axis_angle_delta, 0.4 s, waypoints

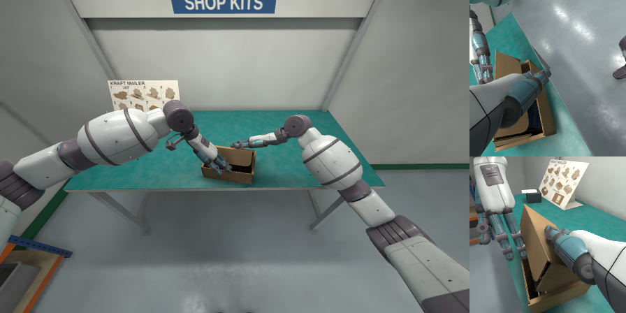R 644 -74 910, -38 29 -88, 71 70 -7, 36, tips 73 128 92, 38 178 119, 6 190 126. L 606 145 926, 4 34 -94, -3 94 34, 32, tips 73 -128 92, 38 -177 119, 6 -184 133. Base. Head 0 48. Camera 187 0 1457, 67 0 -74, 0 -100 0

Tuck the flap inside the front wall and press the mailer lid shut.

right position: -4.0 0.0 1.5; rotation: -0.25 -0.67 0.70 7.9; thumb: 0.1 -0.1 0.0; index: 0.0 -0.1 0.1; middle: 0.0 -0.1 0.0
left position: -0.1 -0.1 0.0; rotation: 0.21 0.52 0.83 0.3; gripper: 3.5; thumb: 0.0 0.0 0.0; index: 0.0 0.0 0.0; middle: -0.1 -0.6 -1.0
base: 0.0 0.0 0.0
head: 0.0 -0.1
